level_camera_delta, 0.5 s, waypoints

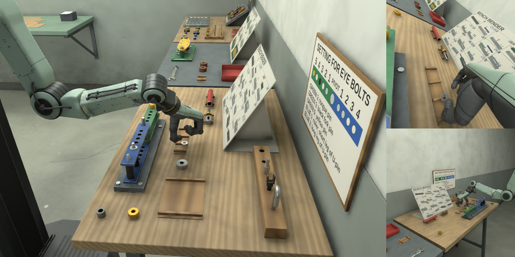R -32 592 944, 0 100 0, 78 0 63, 19, tips 22 30 129, 23 83 131, 8 53 90, -13 48 80. Base. Camera 626, -1 50 86, 100 1 0

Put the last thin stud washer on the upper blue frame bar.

R496526505501500500499t500500501m500500500r500500499 B500500500
